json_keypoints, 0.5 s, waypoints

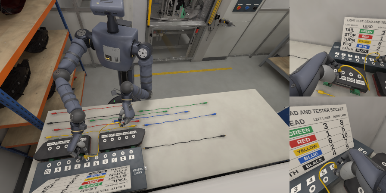R 747 83 137, 25 55 -80, 91 -42 -1, 1, tips 14 35 124, 16 58 126, 7 45 63, -10 43 56, -22 41 51. L 532 212 183, 49 -35 -80, -57 -82 0, 1, tips 14 -36 124, 16 -59 126, 7 -45 63, -11 -43 56, -22 -42 51. Base. Camera 836 398 908, -60 -11 -79, -26 96 6
{"right": {"points": [716.8, 16.8, 232.2, 737.2, 87.5, 136.9, 756.6, 78.5, 136.7], "thumb": [14.3, 35.3, 124.1], "index": [15.7, 58.3, 125.9], "middle": [6.7, 45.2, 62.8], "ring": [-10.0, 43.1, 56.1], "little": [-22.3, 41.4, 51.2]}, "left": {"points": [472.9, 253.5, 278.9, 525.9, 203.4, 183.0, 538.0, 220.7, 183.0], "thumb": [13.8, -36.0, 124.3], "index": [15.6, -59.1, 125.6], "middle": [6.7, -45.3, 63.4], "ring": [-10.5, -42.7, 56.3], "little": [-21.8, -41.7, 51.3]}, "base": [0.0, 0.0, 0.000]}

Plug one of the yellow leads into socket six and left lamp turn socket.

{"right": {"points": [717.8, 15.4, 224.1, 738.9, 85.8, 128.8, 757.1, 77.3, 128.6], "thumb": [15.5, 42.8, 122.1], "index": [16.5, 50.5, 123.6], "middle": [6.5, 44.7, 63.1], "ring": [-9.9, 42.7, 56.4], "little": [-22.0, 41.4, 51.6]}, "left": {"points": [472.6, 253.4, 279.0, 525.9, 203.7, 183.2, 537.4, 220.1, 183.1], "thumb": [15.0, -44.0, 122.1], "index": [16.9, -51.1, 123.3], "middle": [6.5, -45.0, 62.8], "ring": [-10.7, -42.8, 56.0], "little": [-21.2, -40.8, 51.2]}, "base": [0.1, 0.0, 0.000]}
